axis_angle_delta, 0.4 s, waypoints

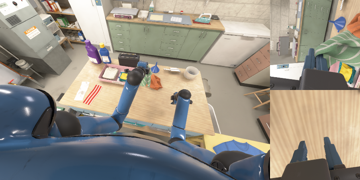R 511 -249 103, 25 0 -97, 97 -2 25, 39. L 578 42 413, 90 -16 -40, -40 1 -91, 6. Base. Camera 98 15 851, 52 11 -85, 21 -98 0

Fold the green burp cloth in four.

right position: -0.6 1.0 1.2; rotation: 0.91 -0.21 -0.35 9.3
left position: 0.0 0.0 0.0; gripper: 0.4
base: 0.0 0.0 0.0
